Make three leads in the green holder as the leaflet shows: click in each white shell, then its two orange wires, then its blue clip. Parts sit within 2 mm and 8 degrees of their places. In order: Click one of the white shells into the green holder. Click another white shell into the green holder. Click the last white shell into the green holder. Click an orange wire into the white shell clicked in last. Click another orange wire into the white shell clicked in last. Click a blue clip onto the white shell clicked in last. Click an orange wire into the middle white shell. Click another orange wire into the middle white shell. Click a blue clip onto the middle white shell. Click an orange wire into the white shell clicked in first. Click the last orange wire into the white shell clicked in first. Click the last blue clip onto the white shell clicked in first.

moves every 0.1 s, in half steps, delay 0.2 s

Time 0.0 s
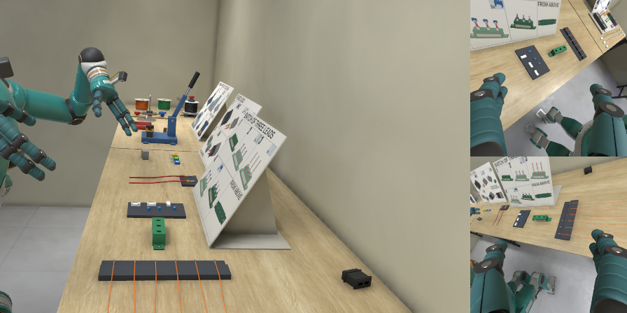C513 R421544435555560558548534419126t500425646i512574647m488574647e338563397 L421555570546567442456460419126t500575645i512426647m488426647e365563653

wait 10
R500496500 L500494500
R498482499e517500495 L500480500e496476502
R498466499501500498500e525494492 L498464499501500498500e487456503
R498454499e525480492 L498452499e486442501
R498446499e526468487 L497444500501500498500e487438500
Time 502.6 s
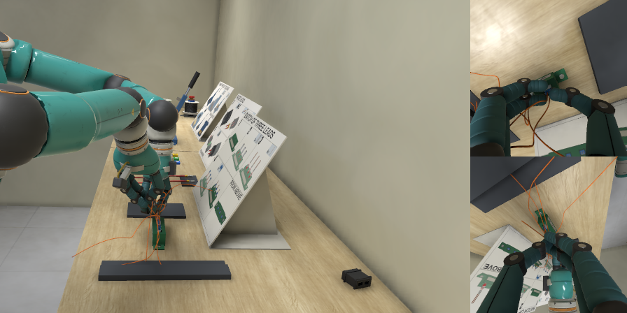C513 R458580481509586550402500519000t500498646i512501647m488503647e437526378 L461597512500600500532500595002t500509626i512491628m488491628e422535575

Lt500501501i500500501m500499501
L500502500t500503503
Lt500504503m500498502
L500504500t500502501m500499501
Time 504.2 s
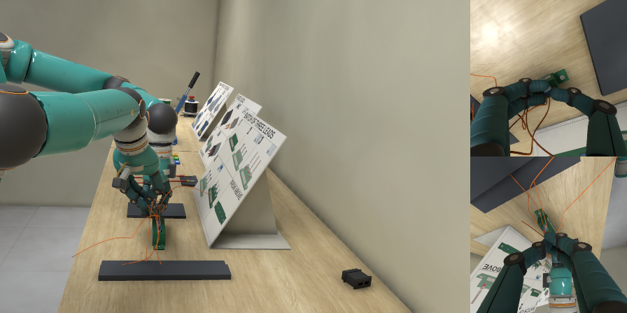C513 R458580481509586550402500519000t500498646i512501647m488503647e437526378 L462599512500600499532501595003t500511627i512493629m488489628e422536575

hold
L498512499i500500501
L498508499t500498500i500496502m500502501
L496500499t500504502i500490503m500497502
L493490499t500508502i500487502m500493502
L483486496500500500500t500509502m500492502
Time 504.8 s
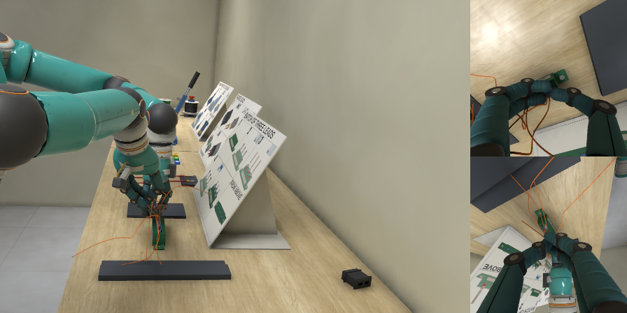C513 R458580481509586550402500519000t500498646i512501647m488503647e437526378 L462599512500600499532500595003t500511628i512494628m488489628e422536575

L473484496t500506501i500494501
L464488497
L461490497m500499500
L460494499500500500500e493492515
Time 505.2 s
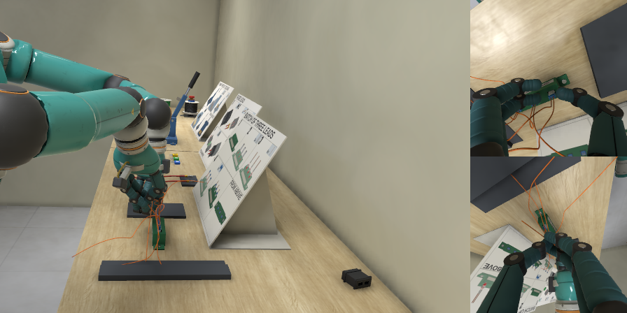C513 R458579481509586550402500519000t500498646i512501647m488503647e437526378 L457596511500600499532500595020t500519629i512482630m488482630e421535576

L463496501t500499500e493494515
L472496503
L480500502
L492500501
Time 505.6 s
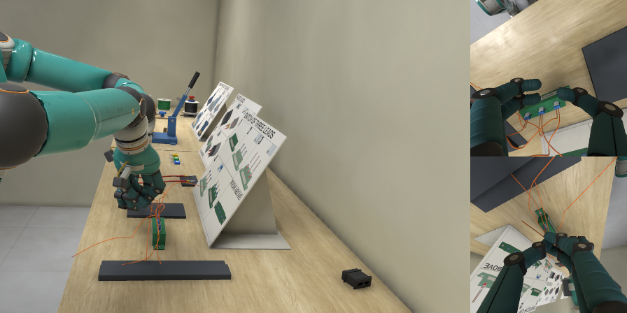C513 R458579481509586550402500519000t500498646i512501647m488503647e437526378 L449595511501600499532500595021t500520629i512482631m488482630e420534580

hold
hold
hold
hold
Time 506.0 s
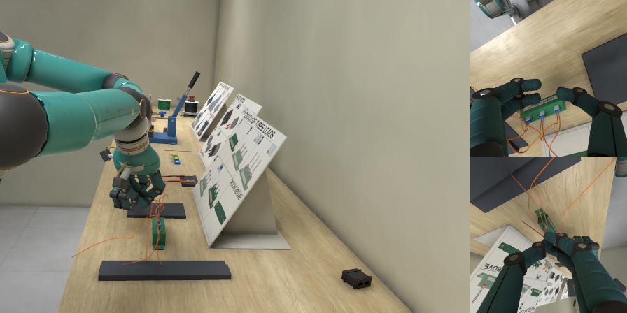C513 R458580481509586550402500519000t500498646i512501647m488503647e437526378 L447594511501600500532500595020t500519629i512482631m488482630e419534581

hold
hold
L495496506497500497500t500502500i500498500m500498500
Rt500502498i500499498m500499498 L489488517493500492500t500508500i500492500m500493500
Rt500489500i500511500m500510500 L481476533487500487500i500493500
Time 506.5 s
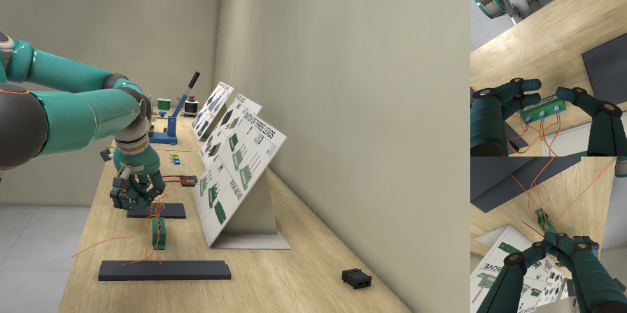C513 R458580481509586550402500519000t500498646i512501647m488503647e437526378 L447595511500600499532500595020t500519629i512482631m488482630e419534581

Rt500480500i500517500m500518500 L478466546481500482500
Rt500478500i500519500m500520500 L476456558478500480500t500502500
Rt500483500i500518500m500516500 L478448565478500480500
Ri500511500 L481444567478500480500
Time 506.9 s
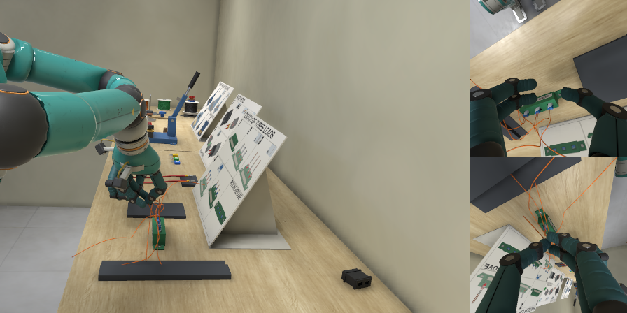C513 R458580481509586550402500519002t500490645i512508646m488510647e437526378 L444590518510599491532506594034t500526629i512475631m488476630e411532593

L484442567478500480500
L484440567476500478500
R500498500 L483440569476500478500
R499490494 L484442567478500480500
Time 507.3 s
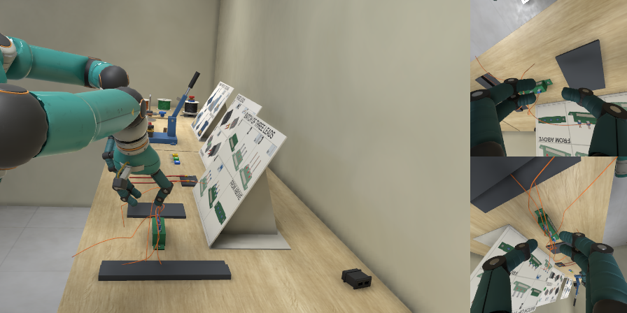C513 R458580481509586550402500519034t500474645i512525647m488525647e437526378 L440577531526593475534516593035t500527629i512475631m488475630e390524612

R497482487 L487448561480500481500
R495474483 L489460545486500486500
R497470482 L495474529490500490500
R498472483 L499488514
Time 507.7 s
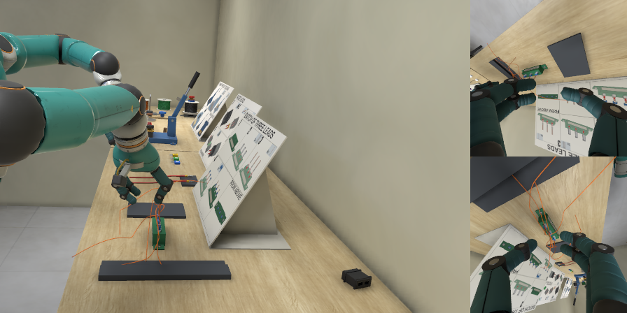C513 R458578480509586550402500519035t500473645i512525647m488526647e436525377 L437566544538584462537524590035t500527629i512475631m488475630e362508622

R497476487
R498486493
hold
hold
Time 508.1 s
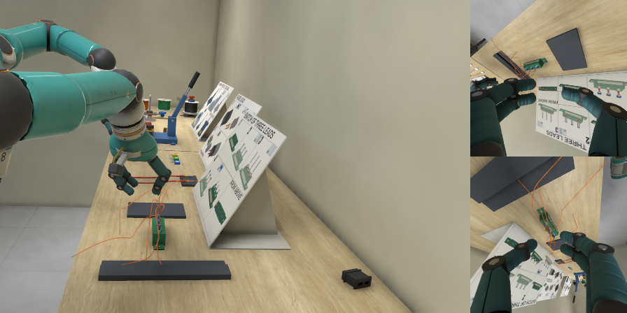C513 R457572476509586550402500519035t500473645i512525647m488526647e434521374 L436561549544579457539527588035t500527629i512475631m488475630e355502622

hold
hold
hold
R500500497
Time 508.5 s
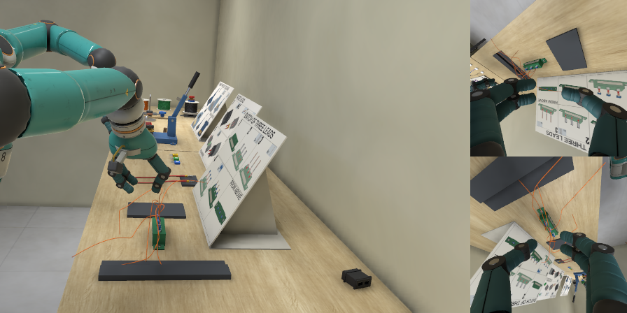C513 R457571476509586550402500519035t500473645i512525647m488526647e434520374 L436561549544579457539527588035t500527629i512475631m488475630e355502622

R495494483503502497500
R492486465503502493500
R488480444505504491500
R486474432506506489500
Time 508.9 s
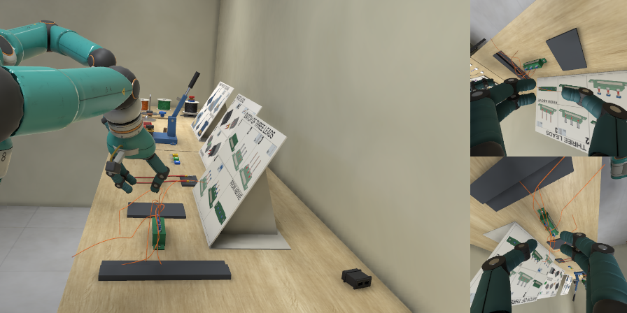C513 R457570473511585551402501520035t500473645i512525647m488526647e432520372 L436561549543579457539527588035t500527629i512475631m488475630e355502622

R485472426504506488500
R485474429504504488500
R487478440505504491500
R490484456505504494500
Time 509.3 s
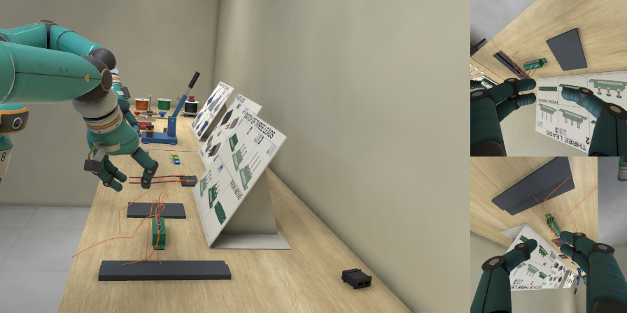C513 R455565461519583553403507523035t500473645i512525647m488526647e418510359 L436561549543579457539527588035t500527629i512475631m488475630e355502622

R495492478
hold
hold
hold
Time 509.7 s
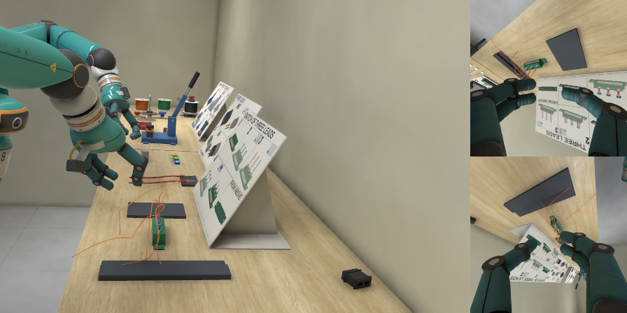C513 R453561451525580555404511526035t500473645i512525647m488526647e405499353 L436561549544579457539527588035t500527629i512475631m488475630e355502622

hold
hold
hold
hold
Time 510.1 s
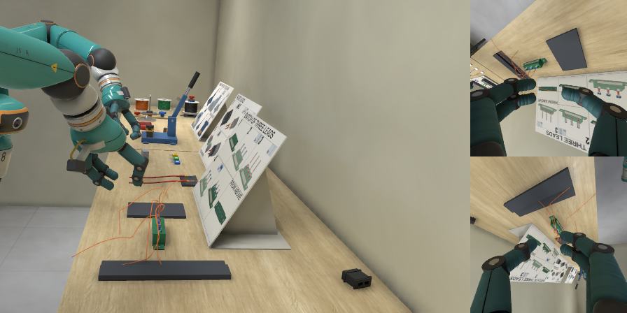C513 R453561451524580555404511526035t500473645i512525647m488526647e405500353 L436561549543579457538527588035t500527629i512475631m488475630e355502622

hold
hold
hold
hold
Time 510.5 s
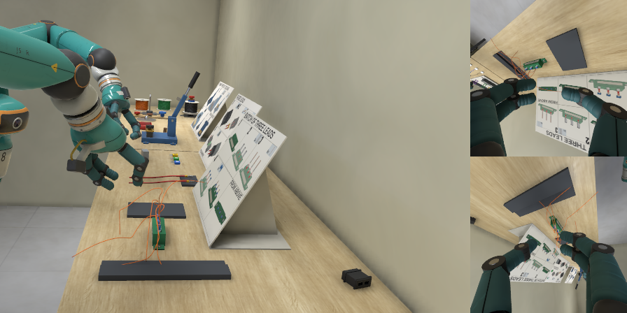C513 R453562451524580555404511526035t500473645i512525647m488526647e405500353 L436561549543579457538527588035t500527629i512475631m488475630e355502622

done
